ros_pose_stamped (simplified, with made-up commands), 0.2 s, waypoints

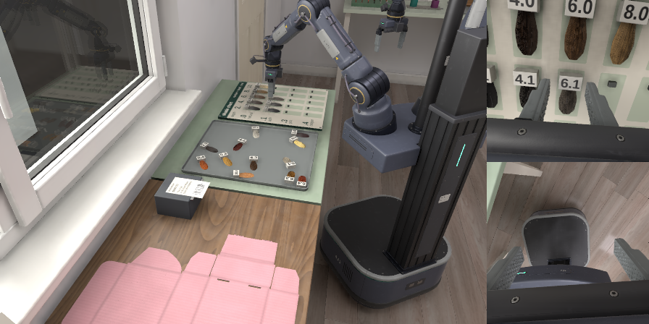R 361 -109 241, 0 0 -100, 0 -100 0, 110. L 504 374 48, 0 0 -100, 83 -55 0, 42. Base. Camera -992 1068 815, 77 -29 -58, -35 -94 0
right_pose: {position: {x: 0.3609, y: -0.1086, z: 0.2409}, orientation: {x: 1.000, y: 0.000, z: -0.001, w: 0.000}}
right_gripper: {position: 0.1100}
left_pose: {position: {x: 0.5038, y: 0.3736, z: 0.0482}, orientation: {x: -0.881, y: -0.473, z: 0.001, w: 0.001}}
left_gripper: {position: 0.0423}
base: {forward: 0.0000, left: 0.0000, turn_left: 0.000}

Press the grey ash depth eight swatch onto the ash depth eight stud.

right_pose: {position: {x: 0.3608, y: -0.1086, z: 0.2409}, orientation: {x: 1.000, y: 0.000, z: -0.002, w: 0.000}}
left_pose: {position: {x: 0.4835, y: 0.3793, z: 0.0674}, orientation: {x: -0.860, y: -0.511, z: 0.002, w: 0.001}}
